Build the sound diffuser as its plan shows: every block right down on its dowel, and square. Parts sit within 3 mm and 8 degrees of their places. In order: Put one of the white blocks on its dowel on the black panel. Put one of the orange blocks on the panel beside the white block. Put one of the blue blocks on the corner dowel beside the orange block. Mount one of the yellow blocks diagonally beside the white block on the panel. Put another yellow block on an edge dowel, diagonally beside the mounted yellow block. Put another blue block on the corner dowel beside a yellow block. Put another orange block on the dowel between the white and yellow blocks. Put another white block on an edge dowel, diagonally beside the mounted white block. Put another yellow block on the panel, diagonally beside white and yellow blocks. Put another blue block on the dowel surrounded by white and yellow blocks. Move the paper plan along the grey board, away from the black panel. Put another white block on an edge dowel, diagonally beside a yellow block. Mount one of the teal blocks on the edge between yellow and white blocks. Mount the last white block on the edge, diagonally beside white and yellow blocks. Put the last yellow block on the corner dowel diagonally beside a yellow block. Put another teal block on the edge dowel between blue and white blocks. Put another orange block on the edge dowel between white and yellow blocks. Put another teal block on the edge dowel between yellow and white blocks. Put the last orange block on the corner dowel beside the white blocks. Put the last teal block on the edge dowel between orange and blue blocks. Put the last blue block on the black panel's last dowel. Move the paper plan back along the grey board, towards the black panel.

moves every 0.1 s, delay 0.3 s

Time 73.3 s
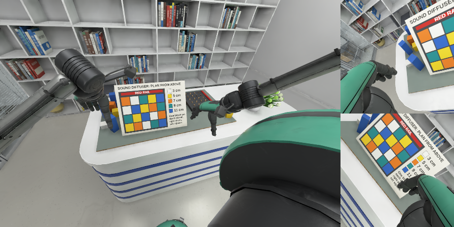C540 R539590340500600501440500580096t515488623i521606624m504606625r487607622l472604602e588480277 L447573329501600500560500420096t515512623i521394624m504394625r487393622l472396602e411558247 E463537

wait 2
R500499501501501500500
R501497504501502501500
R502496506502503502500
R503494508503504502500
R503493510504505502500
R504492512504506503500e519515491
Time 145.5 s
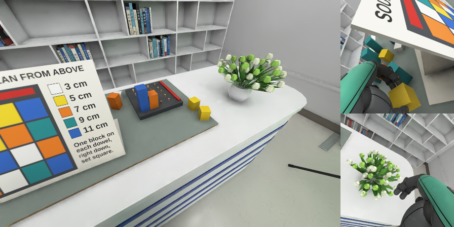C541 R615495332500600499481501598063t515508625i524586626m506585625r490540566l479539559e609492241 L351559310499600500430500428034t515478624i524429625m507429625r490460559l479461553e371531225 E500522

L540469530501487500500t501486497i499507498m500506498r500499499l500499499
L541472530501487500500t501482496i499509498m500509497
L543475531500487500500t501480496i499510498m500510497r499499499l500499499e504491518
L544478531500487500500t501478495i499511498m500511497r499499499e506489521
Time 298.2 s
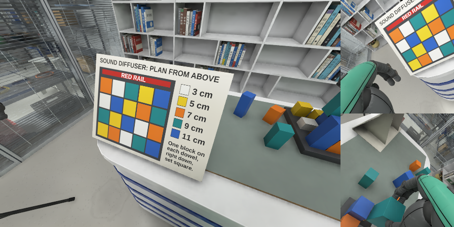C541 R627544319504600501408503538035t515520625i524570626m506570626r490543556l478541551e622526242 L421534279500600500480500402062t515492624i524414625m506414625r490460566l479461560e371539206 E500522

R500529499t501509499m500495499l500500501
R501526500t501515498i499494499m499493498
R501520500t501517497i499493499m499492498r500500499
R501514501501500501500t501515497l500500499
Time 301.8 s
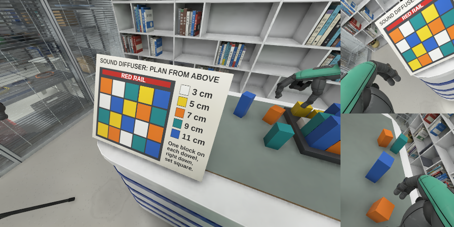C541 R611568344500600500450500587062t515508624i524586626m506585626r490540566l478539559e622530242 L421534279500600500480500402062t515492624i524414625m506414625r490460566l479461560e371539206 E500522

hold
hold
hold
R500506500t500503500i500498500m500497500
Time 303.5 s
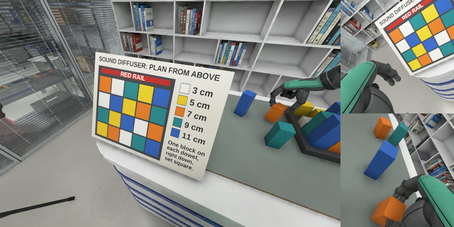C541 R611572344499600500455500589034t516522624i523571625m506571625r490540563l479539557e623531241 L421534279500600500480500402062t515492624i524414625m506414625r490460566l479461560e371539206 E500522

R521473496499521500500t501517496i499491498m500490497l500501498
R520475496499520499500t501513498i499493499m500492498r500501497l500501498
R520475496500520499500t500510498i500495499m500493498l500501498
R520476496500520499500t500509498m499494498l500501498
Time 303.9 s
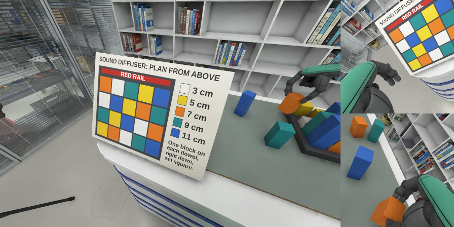C541 R620558342500600500483500599035t515521624i524571625m506571626r490540559l479540554e624529238 L421534279500600500480500402062t515492624i524414625m506414625r490460566l479461560e371539207 E500522

R520476496500521499500i500496499r499501499
R519478496499520499500t501513498i499495499l500501499e499490502
R518479497500519499500t501518496i499493498m500492497r500502499
R517481497500517499500t502522495i499491498m500490497
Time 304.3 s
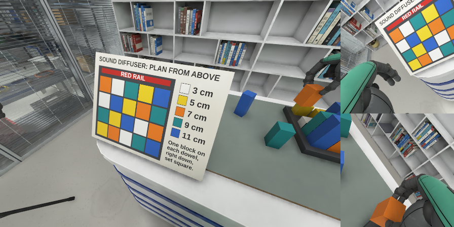C541 R628548340500600499512501599036t515520624i524571625m506570625r490541557l478541551e624527238 L421534279500600500480500402062t515492624i524414625m506414625r490460566l479461560e371539207 E500522

R513487497499513499500
R509491498499509499500
R505496499t501520496
hold
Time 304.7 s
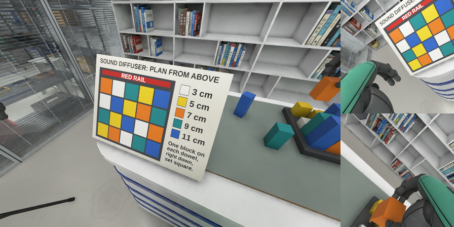C541 R635542340500600499535501594035t515521624i524571625m506570625r490543556l478542551e623525239 L421535279500600500480500402062t515492624i524414625m506414625r490460566l479461560e371539207 E500522

Rt501518496
hold
Rt501516497i499492499m500491498
R499501500500500501500t501515497i499493499m500492498
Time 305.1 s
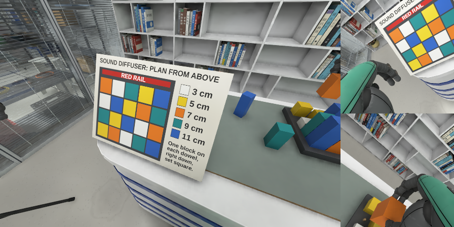C541 R636541339501600498538501592035t515521624i524571625m506571625r490543556l478542551e623524240 L421534279500600500480500402062t515492624i524414625m506414625r490460566l479461560e371539207 E500522

R499503500500500502500t501514497
R499510499t501512498i499494499m499493498
R499519499501500501500t501511498i499495499m499494498
R499527499t501510498
R500528500500500501500t501509498
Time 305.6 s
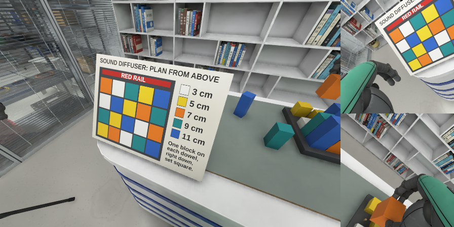C541 R636543339499600498538502592035t515520624i524571626m507571626r490543556l478542551e623525239 L421534279500600500480500402062t515492624i524414625m506414625r490460566l479461560e371539206 E500522

R500527500i500495499
R500526500t500513498i500494499
R500526500t501517496i500493498m500492497
R502526501t501519496i499492498m500491497
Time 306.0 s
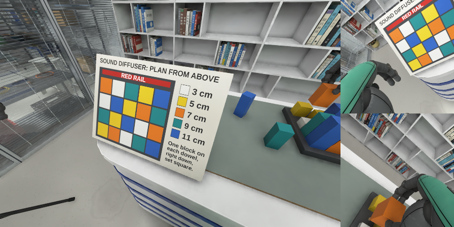C541 R635552339498600499538502592036t516520624i523571626m506570626r490543556l478542551e624528236 L421534279500600500480500402062t515492624i524414625m506414625r490460566l479461560e371539207 E500522

R501523501t501518496
R501517500
R500513499
R500511499
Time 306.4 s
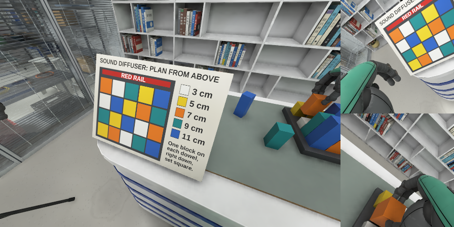C541 R636563340498600498538502592035t516520624i524571625m506570625r490543556l478542551e625530235 L421534279500600500480500402062t515492624i524414625m506414625r490460566l479461560e371539207 E500522

R500511499
R500510499
R500508500
R500504500
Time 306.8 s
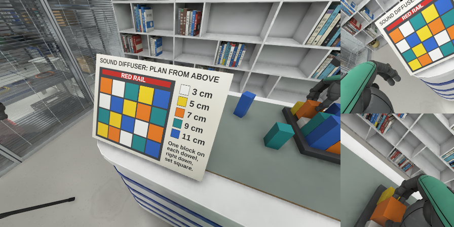C541 R636569340499600499538502592035t516520624i523571625m506570625r490543556l478542551e625531234 L421534279500600500480500402062t515492624i524414625m506414625r490460566l479461560e371539207 E500522

hold
hold
hold
Rt500509499i500496500m500496499
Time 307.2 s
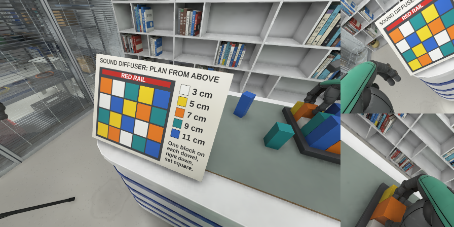C541 R636571340499600499538502592036t515520624i524571626m506571626r490543556l478542551e625532234 L421535279500600500480500402062t515492624i524414625m506414625r490460566l479461560e371539207 E500522

R500499500t500501500i500500501m500499500
Rt500499500i500501500m500501500
Rt500499500i500502500m500502500
Rt500498500i500502499m500502500
R500498500t500498500i500503500m500503500
R500492500t500492500i500508500m500509500r500500503l501498502
R498485501500501500500t500490500i500512500m500512500r500499504l501498503
R492477509501504501500t500492500r500497505l501498506
R484474519502508502500r500498505l500499505
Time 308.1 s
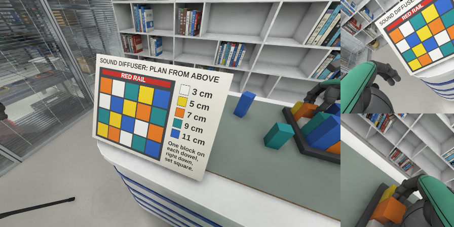C541 R636569339499600499538502592049t515514624i524578626m506578626r490543558l479541552e625531234 L421534279500600500480500402062t515492624i524414625m506414625r490460566l479461560e371539206 E500522

R475480531503511502500t500499500r499500504l500499503e489489529
R469490539503514503500r499501503l500500502
R467497542504516503500r500500502l500500502
R466502541504516503500r500500502
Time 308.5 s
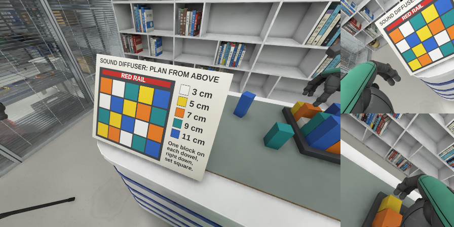C541 R630562347496600501547501588062t515508624i524585625m506585626r490540563l479539557e623529241 L421534279500600500480500402062t515492624i524414625m506414625r490460566l479461560e371539207 E500522

R469503537504514503500
R473502532503512503500r500500501
R480501524502510502500
R486501517502507501500
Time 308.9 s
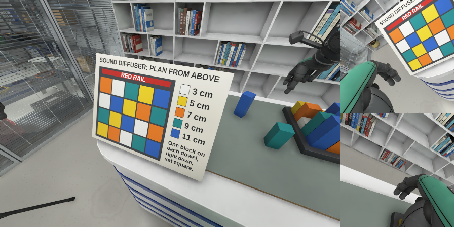C541 R617561363492599507564500577062t515508624i524585625m506585626r490541565l478539559e614526257 L421534279500600500480500402062t515492624i524414625m506414625r490460566l479461560e371539207 E500522

R493500509
hold
hold
hold
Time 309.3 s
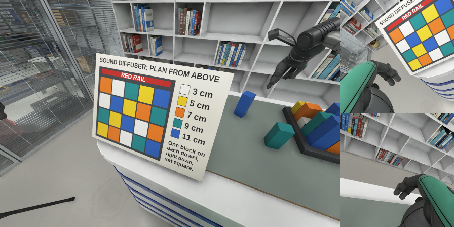C541 R611562371491599510572500570062t515508624i524585625m506585626r490541566l478539559e607526265 L421534279500600500480500402062t515492624i524414625m506414625r490460566l479461560e371539206 E500522

B500500501
B499501511
B497502529
B494502547
R498498499 B493502556
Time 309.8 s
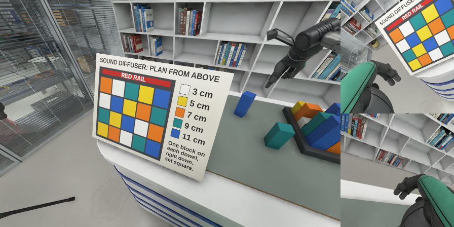C541 R611562371491599511572499570062t515508624i524585625m506585626r490541566l478539559e607526264 L421534279500600500480500402062t515492624i524414625m506414625r490460566l479461560e371539206 E500522

B493503555
B495502545
B497501527
hold
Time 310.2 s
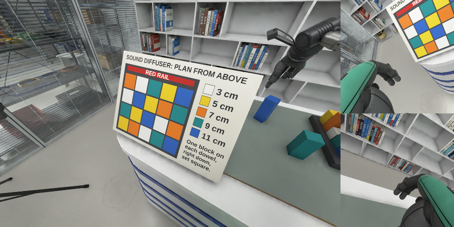C541 R611561371491599511572499570062t515508624i524585625m506585626r490541566l478539559e608526265 L421534279500600500480500402062t515492624i524414625m506414625r490460566l479461560e371539207 E500522

hold
hold
hold
hold
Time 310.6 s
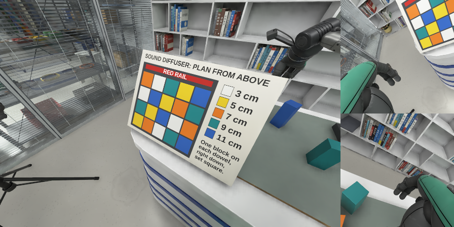C541 R611562371491599510572499570062t515508624i524585625m506585626r490541566l478539559e607526264 L421534279500600500480500402062t515492624i524414625m506414625r490460566l479461560e371539206 E500522

hold
R500500501
R496501505500502500500
R491502510501504501500
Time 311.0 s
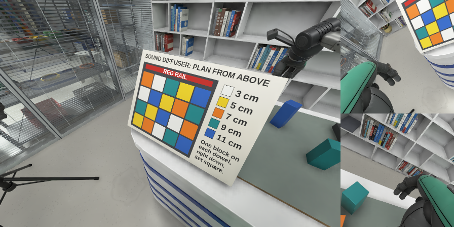C541 R611562371491599511572499570062t515508624i524585625m506585626r490541566l478539559e608526265 L421534279500600500480500402062t515492624i524414625m506414625r490460566l479461560e371539207 E500522

R483505519502508502500
R478506526503510502500
R475508529503511502500
R478507527502511502500
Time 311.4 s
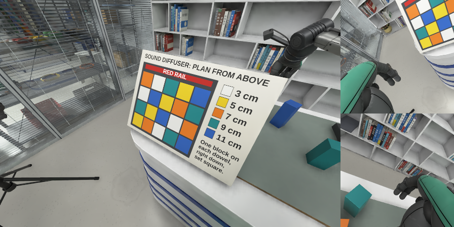C541 R608563375490599512576499565062t515508624i524585625m506585626r490541566l478539559e603526269 L421534279500600500480500402062t515492624i524414625m506414625r490460566l479461560e371539207 E500522

R483507520502509502500
R488505513502506501500
R495504506
hold
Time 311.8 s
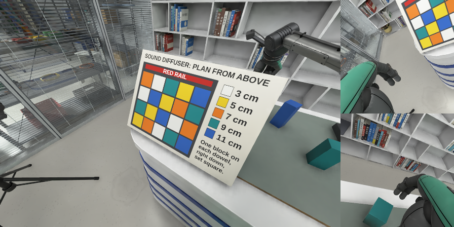C541 R599566386489598516584501554062t515508624i524585625m506585626r490541566l478539559e588527279 L421534279500600500480500402062t515492624i524414625m506414625r490460566l479461560e371539206 E500522

hold
hold
hold
R500499500
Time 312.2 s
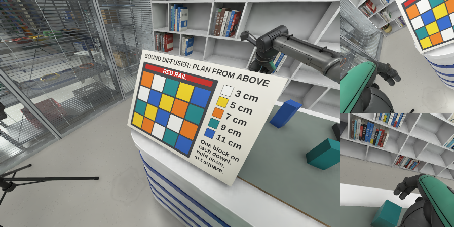C541 R598567388489598518585500552062t515508624i524585625m506585626r490541566l478539559e585528281 L421534279500600500480500402062t515492624i524414625m506414625r490460566l479461560e371539207 E500522

R500498500
hold
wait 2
R499506499t500503500i500497500m500497500
R499512499t500508500i500492500m500491500
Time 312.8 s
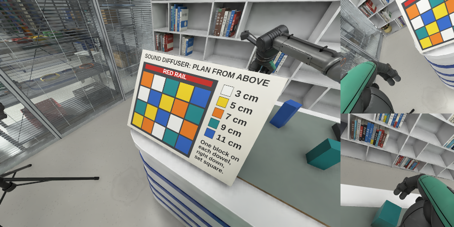C541 R598566388489598518585500552062t515508624i524585625m506585626r490541566l478539559e585528281 L421534279500600500480500402062t515492624i524414625m506414625r490460566l479461560e371539207 E500522

R500515499t500512500i500488500m500487500
R501513500t500511500i500488500m500488500
R501508500t500509500i500495500m500494500
Rt500503500i500496500m500497499
Rt500506499i500496499m500495498
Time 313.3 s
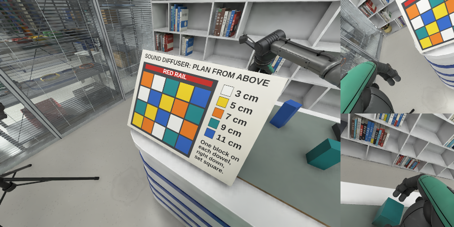C541 R597571387489598518585500552044t515517625i524576626m506575626r490541566l478539559e586530280 L421534279500600500480500402062t515492624i524414625m506414625r490460566l479461560e371539206 E500522

R500499499500499500500t502521494i499488497m500487495r500500497l501500498
R505494495t503535488i498483495m499482493
R513489489500498500500t503531490i498485496m499484494r500500497l501501497
R525483478500496500500t502530491i498484496m499483495r500500497e535491478
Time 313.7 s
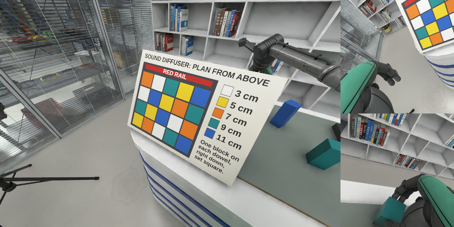C541 R598572388489598518585500553035t515520624i524571625m506571625r490541565l479539559e587530280 L421534279500600500480500402062t515492624i524414625m506414625r490460566l479461560e371539206 E500522

R535483469500495500500t502527492i499485496m500485495l501500498
R542482463500494500500t501523494i499487497m500487496r500500497l500500498
R544483462499493501500t501519495i499490498m500489496l500500498
R544482462499493501500t500514497i499493499m500491498r500501497l500500498
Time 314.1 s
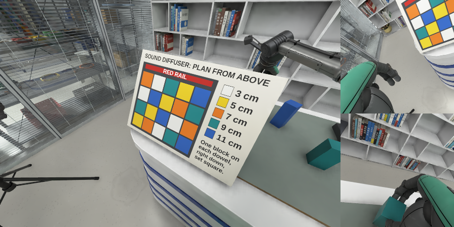C541 R604568382489598518583500556034t516521624i523570625m506570625r490541562l479540556e599528272 L421534279500600500480500402062t515492624i524414625m506414625r490460566l479461560e371539206 E500522

R544482462499493500500t500511498i499494499m500493498l500501498
R544483461499493500500t500510498i500495499m500494498r500501497l500501498
R544483461499494500500t500510498
R544483462500494501500r500501498l500501499
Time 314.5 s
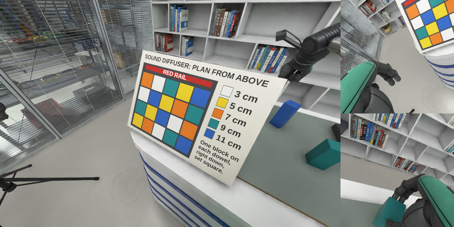C541 R621562367487598516578500563035t515520624i524570625m507570626r490541559l479540553e614528257 L421535279500600500480500402062t515492624i524414625m506414625r490460566l479461560e371539206 E500522

R543483462500493500500t501515497i499494499m499493498l500501499
R544483462500493500500t501518496i499493498m499491497r499501499
R543482462499493500500t502519496i499492498
R544482462499494500500
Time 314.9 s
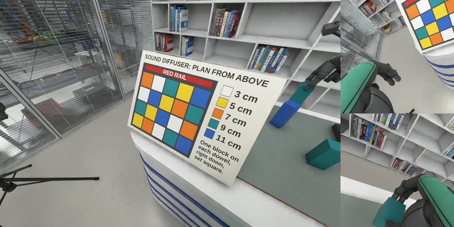C541 R639555351486598515572500569036t515519624i524570625m507570625r490542556l478541552e622529243 L421535279500600500480500402062t515492624i524414625m506414625r490460566l479461560e371539206 E500522

R544483462500494500500m500490497
R544485461500494500500t501519496i499491498
R543487462500493500500
R541490464500494500500
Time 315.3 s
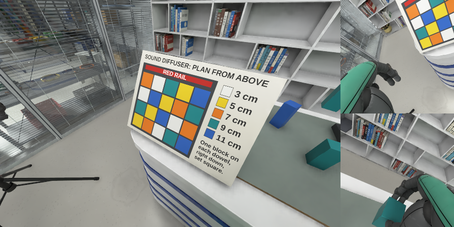C541 R659547333485598513564500576035t515520624i524570625m506570625r490543556l478542551e625529233 L421535279500600500480500402062t515492624i524414625m506414625r490460566l479461560e371539206 E500522

R537495468499495500500
R527502477499496500500
R517508485
R508507493500499500500t501518496i499492498m499491497
